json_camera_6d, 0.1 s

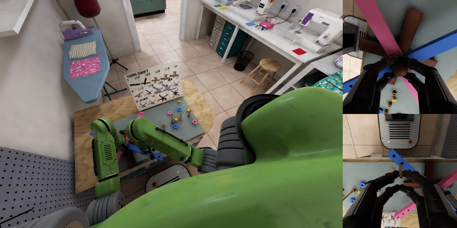R -113 182 625, 0 51 86, -90 38 -22, 4, tips 18 -7 146, 18 12 146, -18 4 146, -18 -6 146. L -301 188 719, 1 51 86, -69 -62 37, 8, tips 18 13 147, 18 -11 146, -18 -9 145, -18 10 146. Base. Camera 817, 0 -51 -86
{"right": {"position": [-0.113, 0.182, 0.625], "rotation": [0.438, 0.774, -0.457, -0.899, 0.378, -0.221], "gripper": 0.004, "thumb": [0.018, -0.007, 0.146], "index": [0.018, 0.012, 0.146], "middle": [-0.018, 0.004, 0.146], "ring": [-0.018, -0.006, 0.146]}, "left": {"position": [-0.301, 0.188, 0.719], "rotation": [-0.727, 0.594, -0.344, -0.686, -0.623, 0.375], "gripper": 0.008, "thumb": [0.018, 0.013, 0.147], "index": [0.018, -0.011, 0.146], "middle": [-0.018, -0.009, 0.145], "ring": [-0.018, 0.010, 0.146]}, "base": [0.000, 0.000, 0.000]}

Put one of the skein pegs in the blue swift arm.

{"right": {"position": [-0.114, 0.186, 0.623], "rotation": [0.438, 0.771, -0.463, -0.899, 0.376, -0.225], "gripper": 0.000, "thumb": [0.018, 0.004, 0.141], "index": [0.018, -0.004, 0.139], "middle": [-0.018, -0.011, 0.139], "ring": [-0.018, 0.008, 0.138]}, "left": {"position": [-0.302, 0.188, 0.719], "rotation": [-0.727, 0.594, -0.345, -0.687, -0.623, 0.375], "gripper": 0.000, "thumb": [0.018, 0.010, 0.145], "index": [0.020, -0.006, 0.144], "middle": [-0.016, -0.008, 0.144], "ring": [-0.017, 0.007, 0.145]}, "base": [0.000, 0.000, 0.000]}
